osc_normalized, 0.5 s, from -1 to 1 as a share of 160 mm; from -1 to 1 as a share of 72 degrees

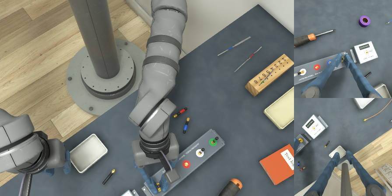R 620 -305 156, 0 0 -100, -34 -94 0, 22. L 764 -115 69, 47 -17 -86, -30 -95 3, 6. Camera 801 -167 821, -33 18 -93, 48 88 0

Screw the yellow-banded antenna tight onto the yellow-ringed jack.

[0.000, 0.000, 0.000, 0.000, 0.000, 0.000, 0.65, -0.005, 0.002, 0.003, 0.087, -0.139, -0.555, 1.00]
